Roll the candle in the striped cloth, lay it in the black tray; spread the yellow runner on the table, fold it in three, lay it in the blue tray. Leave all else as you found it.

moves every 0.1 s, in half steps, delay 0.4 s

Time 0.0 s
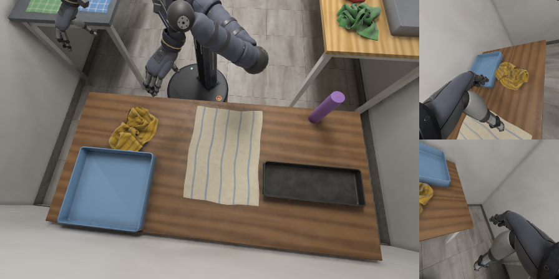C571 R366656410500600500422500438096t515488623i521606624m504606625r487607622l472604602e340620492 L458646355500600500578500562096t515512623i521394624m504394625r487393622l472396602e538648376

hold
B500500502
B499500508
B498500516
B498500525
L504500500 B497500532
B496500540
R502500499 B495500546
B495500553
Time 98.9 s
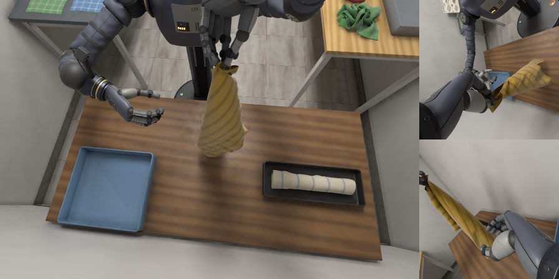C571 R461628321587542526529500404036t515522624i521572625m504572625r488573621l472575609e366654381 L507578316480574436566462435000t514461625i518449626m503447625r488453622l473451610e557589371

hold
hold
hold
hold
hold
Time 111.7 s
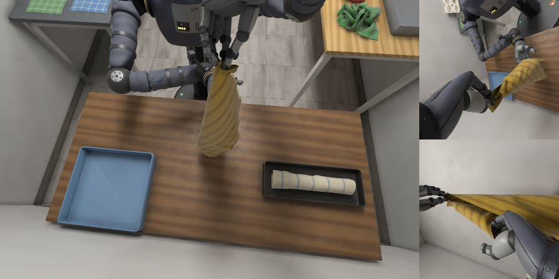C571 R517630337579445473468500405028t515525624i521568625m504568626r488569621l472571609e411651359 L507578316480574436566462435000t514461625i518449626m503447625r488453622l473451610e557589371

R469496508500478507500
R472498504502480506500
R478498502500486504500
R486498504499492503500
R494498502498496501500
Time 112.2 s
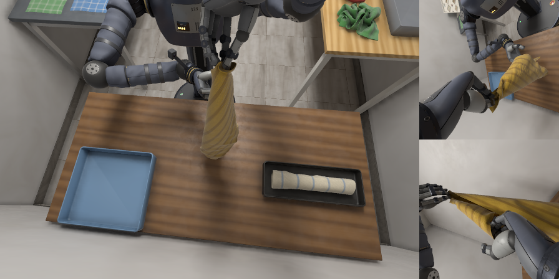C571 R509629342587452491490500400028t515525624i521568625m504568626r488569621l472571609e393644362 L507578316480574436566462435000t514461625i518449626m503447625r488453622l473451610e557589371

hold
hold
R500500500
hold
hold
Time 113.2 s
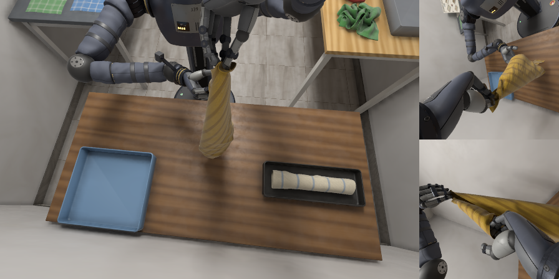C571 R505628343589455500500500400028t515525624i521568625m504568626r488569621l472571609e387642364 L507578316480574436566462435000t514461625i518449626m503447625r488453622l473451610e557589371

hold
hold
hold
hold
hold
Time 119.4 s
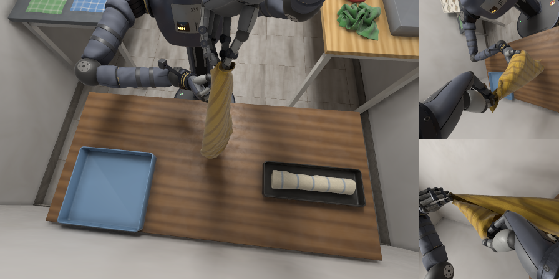C571 R510626340584446505505500400000t515537626i521551626m504548626r488548622l472549609e393645362 L507578316480574436566462435000t514461625i518449626m503447625r488453622l473451610e556589371

R550496482500488504500e538488490
R548496479500488504500e537486491
R546496480500488504500
R534498483499492503500
R521498489499494503500
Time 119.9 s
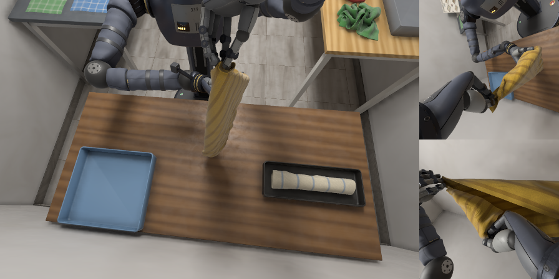C571 R524625339584448515517500402000t515537625i522551626m504548626r488547622l472548609e404644359 L507578316480574436566462435000t514461625i518449626m503447625r488453622l473451610e556589371

hold
hold
hold
R500500500
hold
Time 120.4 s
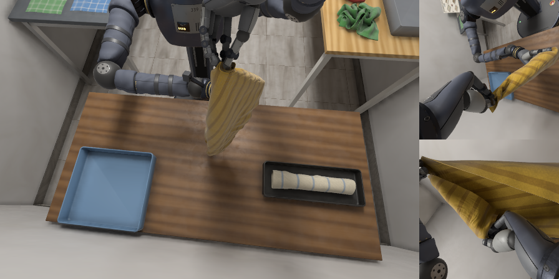C571 R533624334584450522526500403000t515537625i522551626m504548626r488547622l472548609e410643358 L507578316480574436566462435000t514461625i518449626m503447625r488453622l473451610e556590371

hold
hold
hold
hold
hold
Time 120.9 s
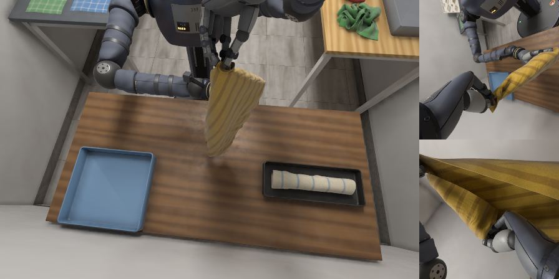C571 R533624334584450522526500403000t515537625i522551626m504548626r488547622l472548609e410643358 L507578316480574436566462435000t514461625i518449626m503447625r488453622l473451610e556590371

hold
hold
hold
hold
hold
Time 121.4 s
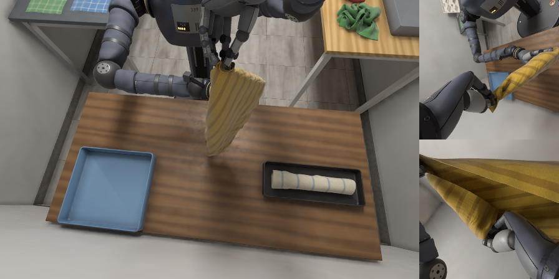C571 R533624334584450522526500403000t515537625i522551626m504548626r488547622l472548609e410643358 L507578316480574436566462435000t514461625i518449626m503447625r488453622l473451610e556590371

hold
hold
hold
hold
hold
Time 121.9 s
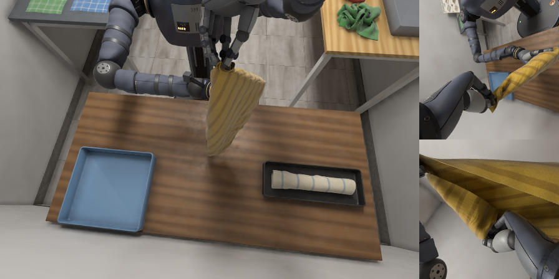C571 R533624334584450522526500403000t515537625i522551626m504548626r488547622l472548609e410643358 L507578316480574436566462435000t514461625i518449626m503447625r488453622l473451610e556590371

hold
hold
hold
hold
hold
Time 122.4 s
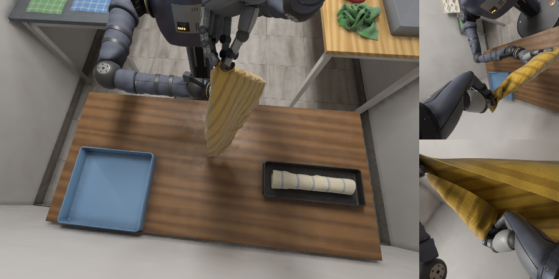C571 R533624334584450522526500403000t515537625i522551626m504548626r488547622l472548609e410643358 L507578316480574436566462435000t514461625i518449626m503447625r488453622l473451610e556590371

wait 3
R497498502499500503500t502518493i498490496m500495497 L500500500501498502500
R489498502497498507500t503524490i498487494m500493496 L501500497502494506500
R479498504495498515500t503525490i498486494 L500500496503486512500
R472496504492496521500 L500502493505480516500
R467494507491496527500 L502502492506476520500
R462496508491496530500 L502500492505474523500
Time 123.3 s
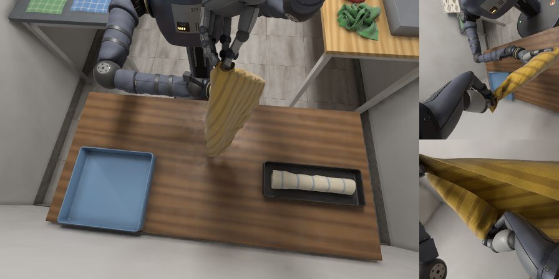C571 R533624335585452523526500403000t514538625i521551626m504548626r488547622l472548609e409641358 L507578316480575436567463435000t514461625i518449626m503447625r488453622l473451610e557590371

R462496508489494531500 L501500490506474525500
R464496506489494531500 L501502490508474523500
R464496506489494531500 L501502490508474523500
R464496506490496533500 L501502490508474523500e533520507
R464494506491496530500 L502502489506474525500
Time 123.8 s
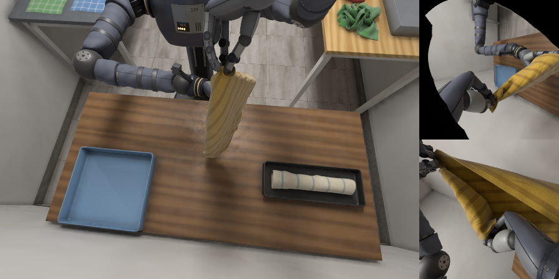C571 R524624336592474528529499404000t514538625i520551626m503547625r488547622l472548609e396627361 L508578314480574436584479450000t514461625i518449626m503447625r488453622l473451610e564595370

R463494505491496530500 L502502489506472525500
R462496496491498530500 L503502486508472523500
R458494486492502529500 L501504483508474523500
R457492477493506526500 L502504480505474523500
R456492471493508526500 L503504479505474523500
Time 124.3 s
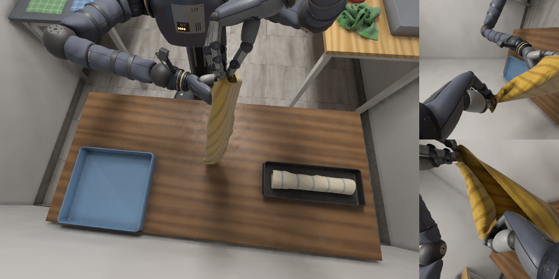C571 R514624338594503534534500406000t514538625i520551626m503547625r488547622l472548609e385611368 L508579311480574436596502472000t514461625i518449626m503447625r488453622l473451610e572601371

R456492469494508525500 L505506478508472523500
R456494469493508523500 L504506476508472523500
R455494467493510523500 L503506475507474522500
R455494467494510525500 L503504475505474523500
R456492469494508525500 L502504477506474525500
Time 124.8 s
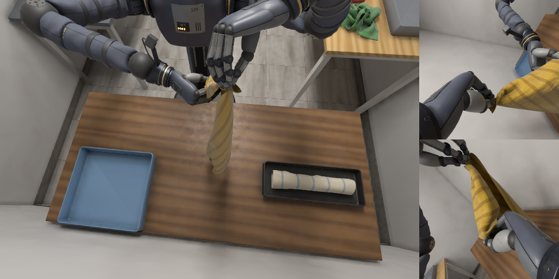C571 R503624333591530529530501404000t514538625i520551626m503547625r488547622l472548609e380599377 L509580305480574436597524498000t514461625i518448626m503447625r488453622l473451610e578606372

R456492469493508526500 L503504479506472525500e515504509
R457492466492510524500 L504506476508472523500
R457494466493510523500 L504504476507474522500
R459492462492512521500 L503506472505474523500
R461490454489516519500 L503508467505472523500t503475490
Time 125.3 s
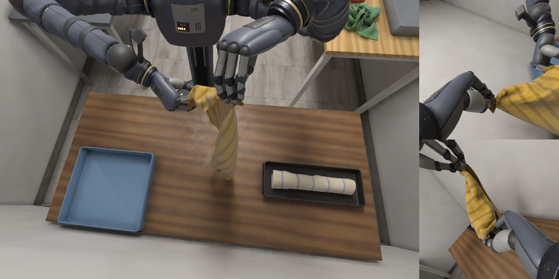C571 R490623323584551519521502402000t514538625i520551626m503547625r488547622l472548609e378592383 L509581299480574436586544524000t514461625i518448626m503447625r488453622l473451610e582610374

R467488445485522517500 L501510461505472523500
R470486438484526515500e547444522 L501508457505474523500
R471482433481528515500e558444520 L502508454504474521500
R472482430480528513500e561452513 L503508453504474521500
R472484430479528511500e563460510 L501510450504474521500
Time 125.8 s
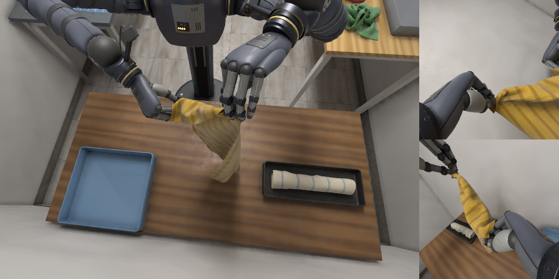C571 R478621311574567504509496400000t514538625i520551626m503547625r488547622l472548609e382583388 L510583291480574436566559547000t514461625i518448626m503447625r488453622l473451610e582611374

R471484428479528511500e566468503 L501510450504474521500
R473484427480528513500e561482495 L498512449501474521500
R474486426480528513500e545502478 L499510446500476519500
R478490421477526512500e523530457 L499512439496482517500
R480492413474524512500e507552441 L496512431491486513500
